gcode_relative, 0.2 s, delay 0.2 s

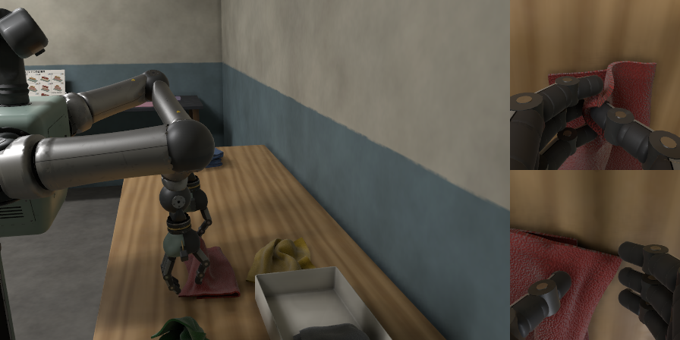R 410 -27 44, 8 1 -100, -99 -11 -8, 39, tips 0 -29 145, 23 28 147, 0 27 147, -23 27 147. L 451 190 72, 8 1 -100, 100 1 8, 2, tips 0 6 143, 23 -3 144, 0 -14 148, -23 -3 144. Base. Camera 377 -1132 674, 18 94 -29, 98 -19 0

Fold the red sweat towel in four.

T1 G91 G1 X-4.4 Y3.1 Z1.3 A0.5 B0.8 C7.0 S38.7
T2 G91 G1 X0.0 Y0.0 Z0.0 A0.0 B0.0 C0.0 S0.0
